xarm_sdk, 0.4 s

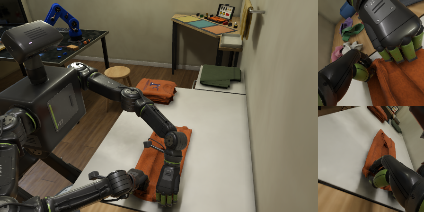R 435 -150 16, 0 5 -100, 5 100 5, 1, tips 17 43 120, 20 59 124, 4 61 123, -13 61 122, -28 62 110. L 553 -150 15, -1 3 -100, 5 100 3, 4, tips 17 -43 120, 21 -62 125, 4 -62 124, -13 -61 122, -28 -62 109. Base. Camera 684 -657 776, -22 80 -56, 97 26 -2
right.set_servo_cartesian([434.7, -149.8, 15.6, 177.2, -0.3, 176.9])
right.set_gripper_position(11)
right.move_thumb(16.6, 43.5, 119.6)
right.move_index(20.3, 58.6, 123.8)
right.move_middle(4.3, 60.9, 123.4)
right.move_ring(-12.9, 60.5, 121.8)
right.move_little(-28.0, 62.4, 109.6)
left.set_servo_cartesian([553.0, -149.9, 15.4, 178.4, -0.5, 177.3])
left.set_gripper_position(32)
left.move_thumb(16.6, -43.3, 120.1)
left.move_index(20.6, -61.9, 124.6)
left.move_middle(4.0, -62.0, 124.4)
left.move_ring(-13.0, -60.6, 121.9)
left.move_little(-27.6, -61.8, 108.9)
base.move(0.0, 0.0, 0.0)

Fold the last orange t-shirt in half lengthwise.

right.set_servo_cartesian([434.2, -146.3, 13.8, 177.3, -0.4, 177.0])
right.set_gripper_position(0)
right.move_thumb(17.7, 54.9, 115.8)
right.move_index(19.9, 48.1, 121.1)
right.move_middle(4.4, 57.3, 122.3)
right.move_ring(-12.9, 57.6, 121.8)
right.move_little(-28.0, 59.4, 109.7)
left.set_servo_cartesian([552.9, -147.4, 15.0, 178.3, -0.5, 177.3])
left.set_gripper_position(0)
left.move_thumb(17.6, -55.8, 115.2)
left.move_index(20.7, -49.8, 120.6)
left.move_middle(4.0, -56.0, 122.4)
left.move_ring(-12.5, -57.1, 121.5)
left.move_little(-27.6, -58.9, 108.9)
base.move(0.1, 0.0, 0.0)
